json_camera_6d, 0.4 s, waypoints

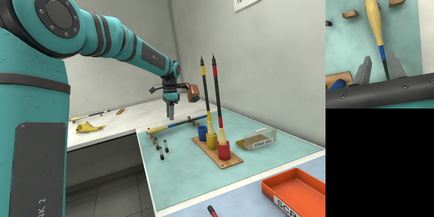R 37 39 828, 3 97 24, -23 -23 95, 36. Base. Camera 1092, -20 -94 -28
{"arm": {"position": [0.037, 0.039, 0.828], "rotation": [-0.972, 0.081, -0.220, -0.233, -0.227, 0.946], "gripper": 0.036}, "base": [0.000, 0.000, 0.000]}

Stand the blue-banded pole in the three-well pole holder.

{"arm": {"position": [0.045, 0.091, 0.847], "rotation": [-0.972, 0.049, -0.228, -0.233, -0.228, 0.945], "gripper": 0.036}, "base": [0.000, 0.000, 0.000]}
